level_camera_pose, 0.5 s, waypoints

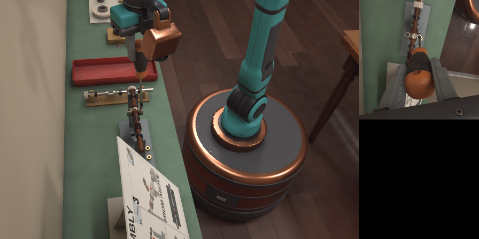R -53 502 636, 0 100 0, 82 0 57, 31. Camera 1684, 6 75 66, 100 -8 0
R487625409500600500582500557031

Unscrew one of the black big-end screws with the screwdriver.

R488625409500600500583500444000
